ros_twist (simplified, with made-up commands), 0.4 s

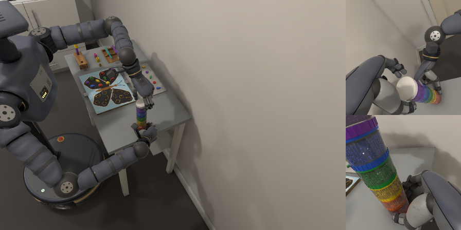R 554 -28 22, -43 63 -65, 83 56 -1, 40, tips 15 16 124, 24 73 125, 6 70 126, -10 43 56, -22 42 51. L 545 -21 221, 0 1 -100, -73 68 1, 61, tips 15 -8 125, 24 -84 125, 6 -84 126, -10 -40 64, -22 -40 57. Base. Camera 598 -685 1021, 9 60 -79, 99 0 11

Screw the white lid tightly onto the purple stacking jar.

right_twist: {linear: {x: -0.011, y: -0.006, z: -0.002}, angular: {x: -0.01, y: -0.01, z: -0.89}}
right_gripper: {position: 0.025}
right_thumb: {thumb_x: 0.000, thumb_y: 0.000, thumb_z: 0.000}
right_index: {index_x: 0.000, index_y: 0.000, index_z: 0.000}
right_middle: {middle_x: 0.000, middle_y: 0.000, middle_z: 0.000}
right_ring: {ring_x: 0.000, ring_y: 0.000, ring_z: 0.000}
right_little: {little_x: 0.000, little_y: 0.000, little_z: 0.000}
left_twist: {linear: {x: 0.001, y: 0.004, z: 0.000}, angular: {x: -0.01, y: -0.01, z: 1.96}}
left_gripper: {position: 0.061}
left_thumb: {thumb_x: 0.000, thumb_y: -0.002, thumb_z: 0.000}
left_index: {index_x: 0.000, index_y: 0.000, index_z: 0.000}
left_middle: {middle_x: 0.000, middle_y: 0.000, middle_z: 0.000}
left_ring: {ring_x: 0.000, ring_y: 0.000, ring_z: 0.003}
left_little: {little_x: -0.001, little_y: 0.000, little_z: 0.002}
cmd_vel: {linear: {x: 0.000, y: 0.000}, angular: {z: 0.000}}
